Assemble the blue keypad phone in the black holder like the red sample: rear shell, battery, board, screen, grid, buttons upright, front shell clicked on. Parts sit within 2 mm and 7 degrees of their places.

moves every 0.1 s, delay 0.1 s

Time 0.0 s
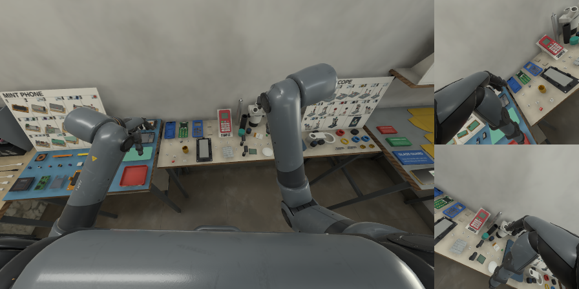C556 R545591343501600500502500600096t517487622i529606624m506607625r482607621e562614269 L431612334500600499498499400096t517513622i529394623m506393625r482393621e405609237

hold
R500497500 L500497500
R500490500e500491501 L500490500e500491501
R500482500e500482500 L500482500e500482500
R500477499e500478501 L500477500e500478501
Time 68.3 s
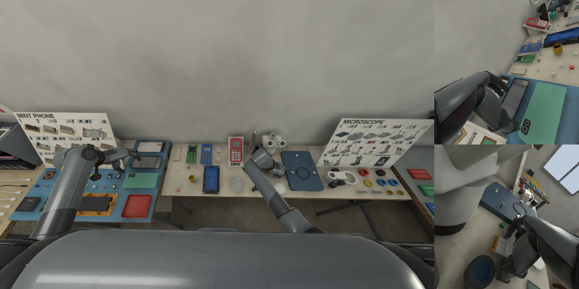C556 R578687332502600502599499489027t517516608i527576609m506544575r487540566e568620246 L397654327500600500442500418066t517495624i527412625m506412625r487459567e401605223

R500483499500499500500
R501471496500493500500
R501463494500486500500
R500464493500481500500
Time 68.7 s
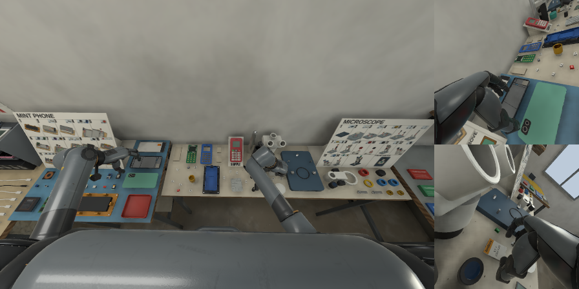C556 R578680331501600502600499494027t517516608i527576609m506544575r487540567e569620243 L397655327500600500442500418066t517495624i527412625m506412625r487459567e402605223

R500468494500480500500e524494479
R500473495500479500500
R500475496500478500500
R500478496500476500500
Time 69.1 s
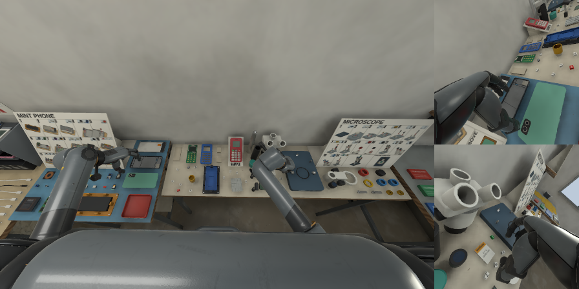C556 R578664328501600503596498528027t517516608i527576609m506544575r487540567e579617234 L397655327500600500442500418066t517495624i527412625m506412625r487459567e401605223

R500480497501474500500
R500482497501472500500e532482482
R501484497500470500500
R501487498500468500500
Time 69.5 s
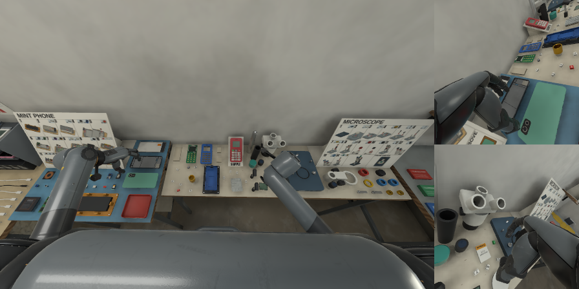C556 R578655327500600504577498564027t517516608i527576609m506544575r487540567e591611226 L398655327500600500442500418066t517495624i527412625m506412625r487459567e402605224

R500489499500467500500
R500492499500466500500e535467489
R501494500501465501500e537461494
R502497500501464501500
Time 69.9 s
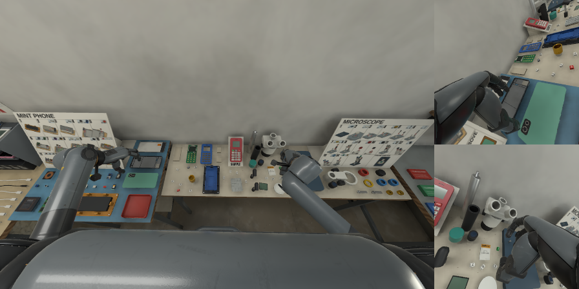C556 R578651326500600503541498591027t517516608i527576609m506544575r487540567e606599220 L397655327500600500442500418066t517495624i527412625m506412625r487459567e402605223

R501500501500463500500
R501502502500463500500
R501505503500464501500
R501507503500465501500
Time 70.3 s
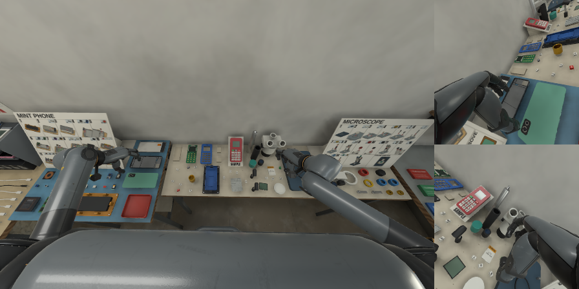C556 R578651327499600502479498598028t517516608i527576609m506544575r487540567e620580223 L397654327500600500442500418066t517495624i527412625m506412625r487459567e401605224

R502509503500467500500
R503510504500471500500
R504511505500475500500
R505513505500476499500
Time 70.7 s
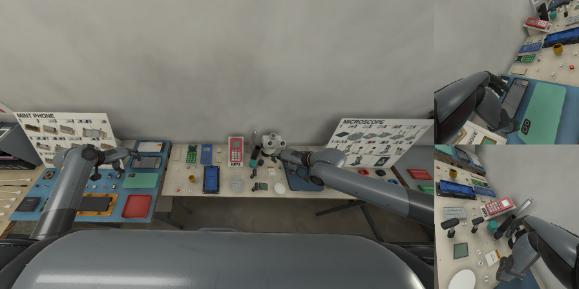C556 R578655328499600501436498577028t517516608i527576609m506544575r487540567e628561240 L397654327499600500442500418066t517495624i527412625m506412625r487459567e401605223

R503516505500475499500
R499518505499475500500
R498521505499476500500
R499524506500477500500
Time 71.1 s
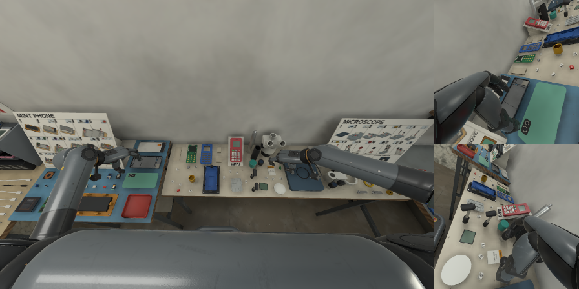C556 R579662330499600501415499553028t517516608i527576609m506544575r487540567e626561252 L397655327499600500442500418066t517495624i527412625m506412625r487459567e402605223

R500527507500479500500
R500531507500480500500
R500536508500481499500
R500532507500485499500
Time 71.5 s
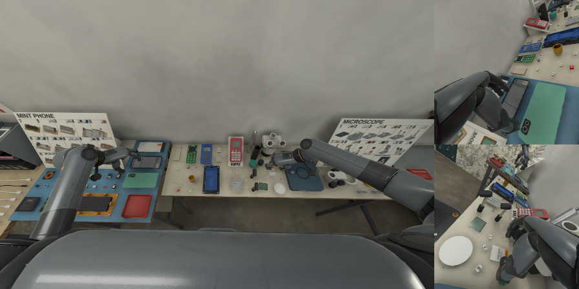C556 R578676333499600500402499519028t517516608i527576609m506544575r487540567e620575260 L397654327499600500442500418066t517495624i527412625m506412625r487459567e401605223

R500517503
R500504500500498499500
hold
R500499500
